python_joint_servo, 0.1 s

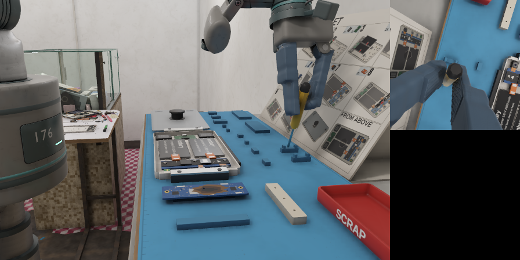R joints 4 49 76 -20 49 -102, 720 -117 104, 10 -27 -96, -94 -35 0, 14. Torso joints 246. Base. Camera 675 -642 203, -21 94 -26, 98 22 0
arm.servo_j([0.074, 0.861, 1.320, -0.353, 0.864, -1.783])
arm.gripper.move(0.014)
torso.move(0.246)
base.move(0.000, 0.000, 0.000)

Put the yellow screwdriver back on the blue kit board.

arm.servo_j([0.027, 0.886, 1.391, -0.748, 0.791, -1.439])
arm.gripper.move(0.010)
